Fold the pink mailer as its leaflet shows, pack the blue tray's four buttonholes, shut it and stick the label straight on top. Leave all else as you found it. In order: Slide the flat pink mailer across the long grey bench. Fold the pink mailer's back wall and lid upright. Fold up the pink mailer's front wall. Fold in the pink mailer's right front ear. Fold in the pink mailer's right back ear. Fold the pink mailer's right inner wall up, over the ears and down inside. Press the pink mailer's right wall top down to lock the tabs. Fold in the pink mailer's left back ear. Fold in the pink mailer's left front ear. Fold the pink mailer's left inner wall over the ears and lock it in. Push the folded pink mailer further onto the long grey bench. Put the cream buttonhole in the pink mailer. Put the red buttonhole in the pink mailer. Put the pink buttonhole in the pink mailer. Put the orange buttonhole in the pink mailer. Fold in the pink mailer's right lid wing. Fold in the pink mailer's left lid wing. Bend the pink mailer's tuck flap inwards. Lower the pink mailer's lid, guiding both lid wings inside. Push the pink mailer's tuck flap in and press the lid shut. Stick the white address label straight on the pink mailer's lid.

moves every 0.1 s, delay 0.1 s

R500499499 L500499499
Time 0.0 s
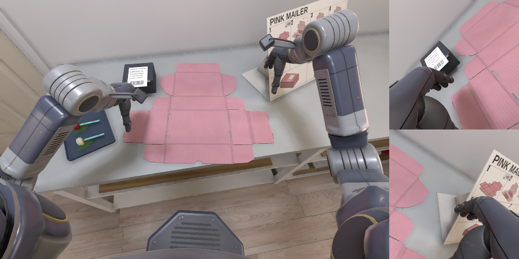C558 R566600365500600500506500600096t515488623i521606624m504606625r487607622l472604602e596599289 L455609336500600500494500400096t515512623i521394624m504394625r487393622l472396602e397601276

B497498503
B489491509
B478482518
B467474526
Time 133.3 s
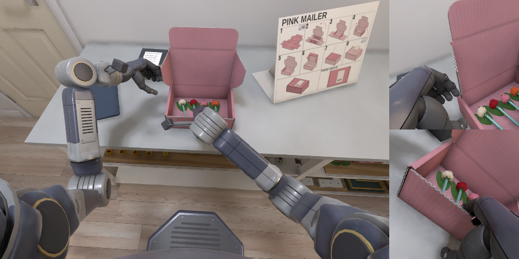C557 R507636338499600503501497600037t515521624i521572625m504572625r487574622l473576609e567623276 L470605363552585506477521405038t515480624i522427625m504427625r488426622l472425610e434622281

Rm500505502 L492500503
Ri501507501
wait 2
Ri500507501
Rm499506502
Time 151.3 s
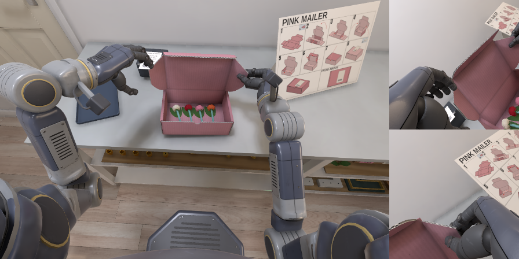C557 R541597363439536571572486569000t516540624i521552626m504550625r488548622l473549609e560631247 L467582343527587541451549428066t515494624i521413625m504413625r487412622l473412610e428621279

R494500492505499496500 L488505496497506503500
R494499493504500497500 L491504496498504502500
R497499495t503534482m501494497 L495502497499502501500
R499499497501500500500
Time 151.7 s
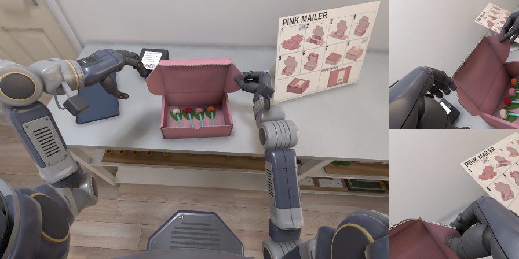C558 R538597361441535573570478568000t516540624i521552626m504550625r488548622l473549609e558631241 L461584342528590535443545431066t515494624i521413625m504413625r487412622l473412610e425620278

R500499499
hold
Rt502526488i499482492m500495498r501497498
Rt500509497i500494498m500498499r500499499 L500499501501500499500
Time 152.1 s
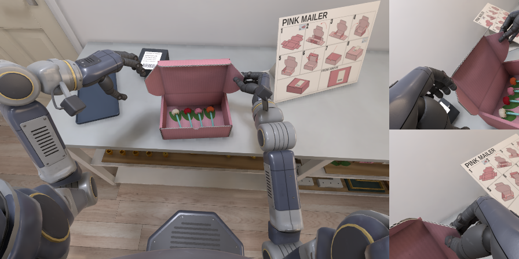C558 R538597360441534573570477568000t516540624i521552626m505550625r488548621l473549609e558631241 L461585341528590534443544431066t515494624i521413625m504413625r487412622l473412610e425620278

Rt500499500i501501500m500501500r500501500l500501500 L500499502501501498500
R502499498t500498500i501502500m500502500r500502500l500502500 L501500503501501498500
R504498495t500498500i500503500m500504500r500504500l500504500 L501500504502501497500
R511494487t500497500i500504500m500504500r500505500l499505500 L500500504503501497500
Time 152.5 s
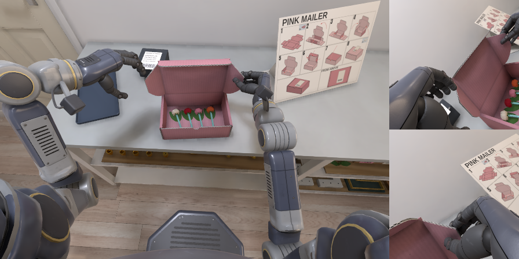C558 R538597360441534573570477568002t516537624i521554626m505552625r488549621l473550609e558631241 L461585343531589535443547432066t515494624i521413625m504413625r487412622l473412610e426621278

R517490480500499499500t500489499i500514499m500513500r500517501l499515501 L500500504503501497500
R516491483502496495500t500481500i500519499m500515500r500520501l499520501 L500500505503502496500
R512493491504492491500t499476500i500522499m500523500r500527500l500525501 L500500506503502496500
R508495499505490488500t499479501i500521500m500518501r500519500l501524500 L500501507503502496500
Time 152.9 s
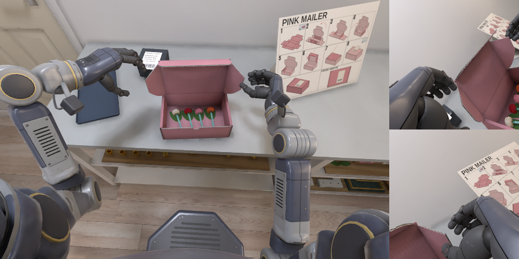C557 R544594354440536571566472570031t516522624i521570625m505567625r488568622l472569610e555631236 L461585346537585538444553436066t515494624i521413625m504413625r487412622l473412610e427622276

R504496504505489487500t500488500m499517500r500513500l501514500 L501500506503502496500
R502497506505488487500t500495500r500508499 L501500506503501496500
R502497506505488487500l500502499 L500500506504501496500
R503497505505489488500 L500500505504502495500
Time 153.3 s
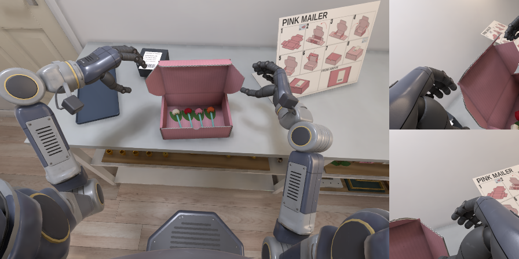C558 R545592355435543563546456577066t515506624i521587626m504587625r487587622l472587610e557631241 L461585349542581541446559439066t515494624i521413625m504413625r487412622l473412610e429623274

R502497505506489488500 L500500506503502495500
R502497505506489487500 L500501506503502496500
R501497505506489487500l500501500 L500501506503502496500
R501496504507489488500e517496517 L500500506503501496500
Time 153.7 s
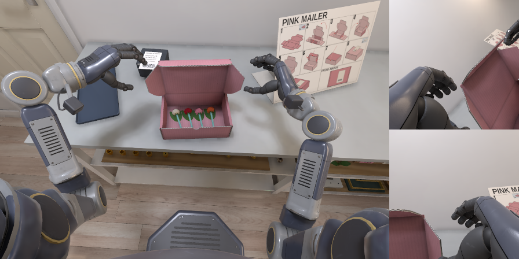C558 R546592358434551556523443579066t515506624i521588626m504587625r487588621l472589609e561631249 L461585352549576543449565444066t515494624i521413625m504413625r487412622l473412610e431624273

R500494503507488489500 L500500506503501496500
R500494502507488489500 L501500508503501496500
R499494503507488489500 L502500509503501496500
R499494503508489489500 L504499510501500497500
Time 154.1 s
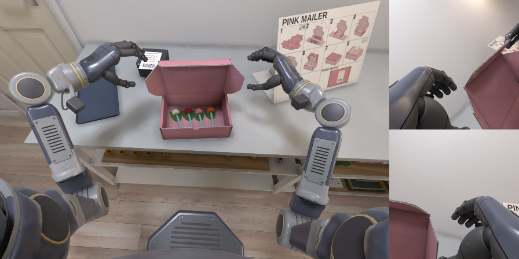C558 R546590359434556550498433574066t515506624i521588626m504587625r487588621l472590609e568629256 L462585356554571545452570448066t515494624i521413625m504413625r487412622l473412610e432625272

R499494503508489489500 L506498511499499499500
R499494502507488489500 L506497509498497501500
R499493502507488489500 L505497507497497501500
R499493502508489489500 L505498505497497501500e494496506
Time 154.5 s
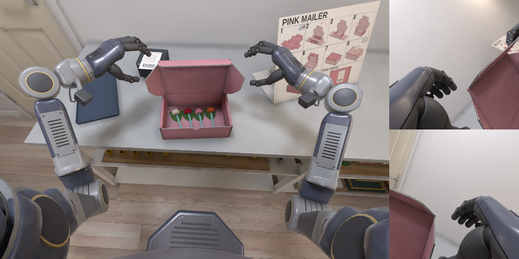C558 R545587360436562545474427564066t515506624i521588626m504587625r487588621l472590609e575626264 L464585360554571545454570445066t515494624i521413625m504413625r487412622l473412610e432624274

R497494503507489489500 L504498504497497502500
R493493507504491489500 L503498504498498502500
R489493510501494489500 L504498504498498501500
R485494512498499491500 L503499503
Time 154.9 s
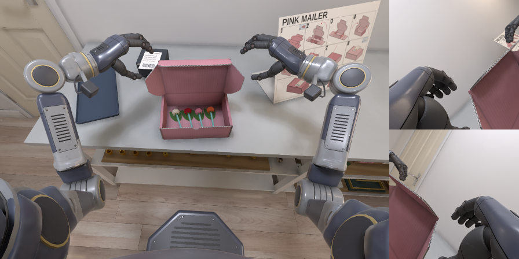C558 R544585363440569541453429552066t515506624i521588626m504587625r487588621l472590609e581620272 L466584363551574544454566441066t515494624i521413625m504413625r487412622l473412610e430622277

R485496511496504495500 L502499502499499501500
R491497506497504498500
hold
R500499499500500500500
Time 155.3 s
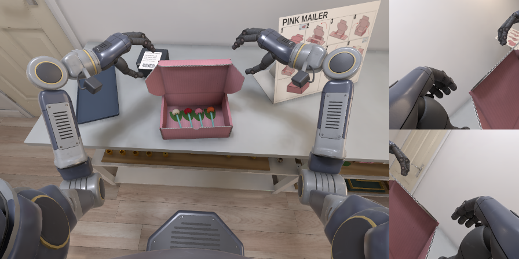C558 R539584367447575539450435557066t515506624i521588626m504587625r487588621l472590609e583616279 L467584364550575543455565439066t515494624i521413625m504413625r487412622l473412610e430622278

hold
R498500498 L502499498501500500500
R491503494503497500500 L510503495503503500500
R484506489506495501500 L519506491506505500500
R480505488506495502500 L524505490506505499500
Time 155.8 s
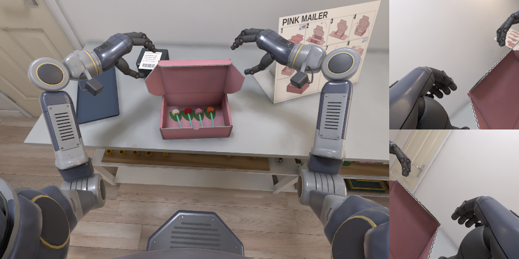C558 R538584366446574539449434555066t515506624i521588626m504587625r487588621l472590609e582617278 L468584363550574544454566441066t515494624i521413625m504413625r487412622l473412610e431622277

R479503489505496502500 L524503492505505498500
R481505491505495501500 L520504493505505499500
R485507491506494501500 L515507493506506500500
R492509489507492502500 L509509490507508499500
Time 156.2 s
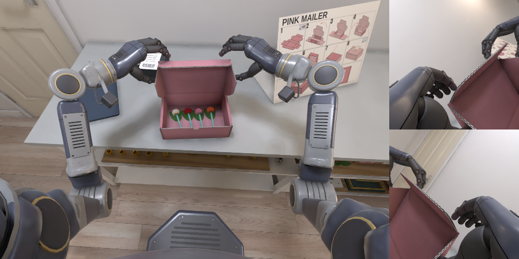C558 R529586362441570541446428545067t514506624i521588626m504587625r487588621l472590609e578621274 L478586360555570546450571451066t514494624i521413625m504413625r487412622l473412610e435625273

R498510485509490503500 L504511485509510498500t502500501
R501511482510488504500t502500500 L501511481510512497500
R502512480510487504500 L501512480510513497500
R502513480510487505500t502501500i500499500 L500514480511514496500
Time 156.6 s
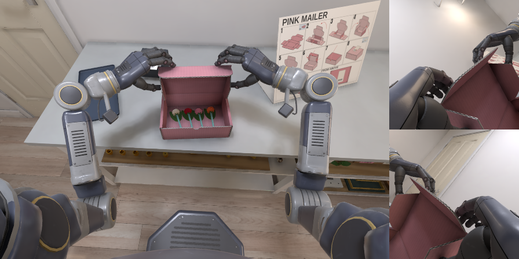C557 R527590356433562541444422527067t514506624i521588626m504587625r487588621l472590609e575624269 L481590354563562546446578468067t514494625i521412625m504413625r487412622l473412610e438628266

R503515481510487506500 L499515480511513495500t501501500i500502501r500502500l499500500
R503517482509488507500 L499518481509512494500t501497500i500505501m500502500r500506500l499504500
R504519483507490506500 L499520482507511494500t501495500i500506501l500504499
R501520486505492500500i501498500 L500520486505508499500i500506500
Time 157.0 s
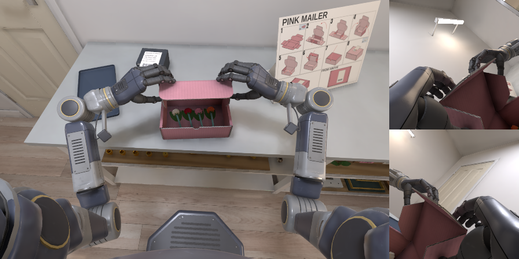C558 R527596348421549536449414504067t515506624i521588625m504587625r487588621l472590609e572626264 L481596345576550542449585491067t514494625i521412626m504413626r487415622l473415610e442630260

R498519489503495494500 L502519490502505506500i500507500r500502500
R496517492502497488500i500497500 L503518493501502513500
R497513494502499484500 L503515494501501517500t501496500i499506500m500502500r500502500l499501500
R502508494502499482500e510496503 L499510494500501518500t501496500i500505500m500503500r500502500l500502500
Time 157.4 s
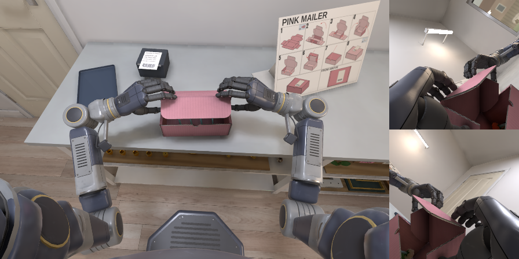C557 R527605343421553532443418495067t515506624i522588625m504587625r487588621l472590609e571627262 L481604341576553539443582500062t515491625i521415626m504414626r487419622l473417609e443630258

R506505493501500482500i500499500 L495505493499501518500t501498500i500504500m500502500
R509503493501500482500t500501500 L492503493499500518500t500501500i500503500
R509503493500500482500t499500500 L491503493499500518500t500505500i500497500m500496500r500492500l500495501
R507505494500500483500 L492505493499500518500i500496500l500494501
